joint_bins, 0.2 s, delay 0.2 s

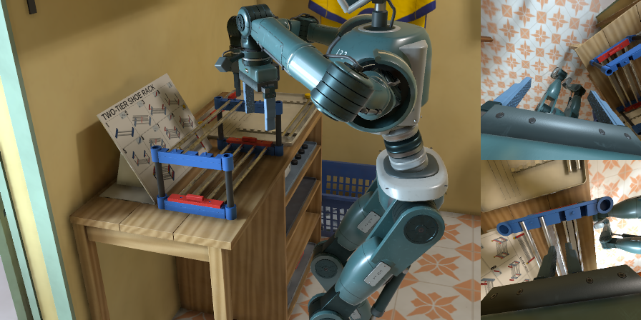R joints 87 57 -75 112 93 -102 -23, 422 -252 232, 0 0 -100, -98 22 0, 19. L joints 146 70 -113 126 -57 103 -95, 300 279 352, -1 0 -100, 48 -88 0, 110. Torso joints 379. Base. Camera 146 1434 784, 16 -89 -42, -99 -15 -5

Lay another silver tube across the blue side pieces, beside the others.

123 157 132 133 129 130 104 43 128 128 128 128 128 128 128 255 128 128 128 128
